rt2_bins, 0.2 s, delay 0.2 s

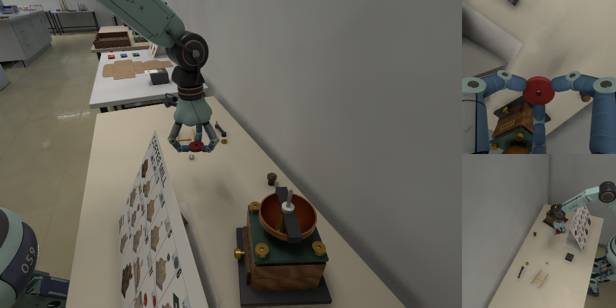R 488 84 946, 0 1 -100, 100 9 0, 36, tips 0 -26 132, 22 13 132, -22 13 131. Base. Camera 378 -449 1303, 30 76 -57, 93 -37 -1

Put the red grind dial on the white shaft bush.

0 140 98 147 127 128 128 217 128 128 128 128 128 128 128 128 128 128 128 128
